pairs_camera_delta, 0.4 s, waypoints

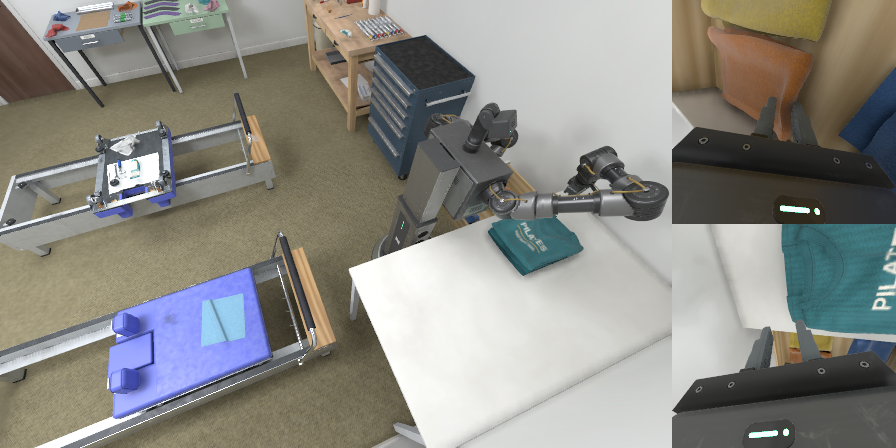R 1094 -127 1295, 34 42 84, -81 58 4, 33. L 884 -212 1757, 58 25 78, -73 58 36, 22. Base. Camera 2081, -2 -54 -84

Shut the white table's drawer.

R: position x=+0 y=+0 z=+0 | L: position x=-16 y=-13 z=-30 rotation rx=-1.5 ry=-3.7 rz=+2.5 | base forward=+0 left=+0 turn_left=+0.0
